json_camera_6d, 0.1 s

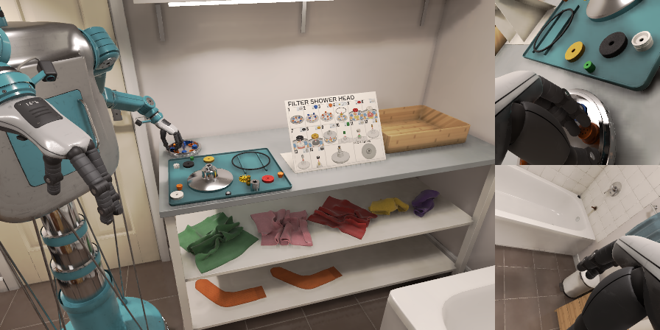R -222 43 434, 3 88 47, 88 20 -43, 96, tips 15 -12 123, 21 106 124, 4 106 125. L -351 -81 1519, 3 88 47, -98 -6 18, 25, tips 15 -27 124, 24 -67 125, 6 -66 125. Base. Camera 1465, -3 -88 -47
{"right": {"position": [-0.222, 0.043, 0.434], "rotation": [0.475, -0.426, 0.770, 0.879, 0.203, -0.431], "gripper": 0.096, "thumb": [0.015, -0.012, 0.123], "index": [0.021, 0.106, 0.124], "middle": [0.004, 0.106, 0.125]}, "left": {"position": [-0.351, -0.081, 1.519], "rotation": [-0.192, 0.468, -0.863, -0.981, -0.062, 0.185], "gripper": 0.025, "thumb": [0.015, -0.027, 0.124], "index": [0.024, -0.067, 0.125], "middle": [0.006, -0.066, 0.125]}, "base": [0.000, 0.000, 0.000]}

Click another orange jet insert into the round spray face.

{"right": {"position": [-0.222, 0.043, 0.434], "rotation": [0.475, -0.426, 0.770, 0.879, 0.203, -0.431], "gripper": 0.096, "thumb": [0.015, -0.012, 0.123], "index": [0.021, 0.106, 0.124], "middle": [0.004, 0.106, 0.125]}, "left": {"position": [-0.351, -0.070, 1.523], "rotation": [-0.193, 0.468, -0.862, -0.981, -0.066, 0.183], "gripper": 0.024, "thumb": [0.015, -0.027, 0.124], "index": [0.024, -0.067, 0.126], "middle": [0.006, -0.067, 0.125]}, "base": [0.000, 0.000, 0.000]}
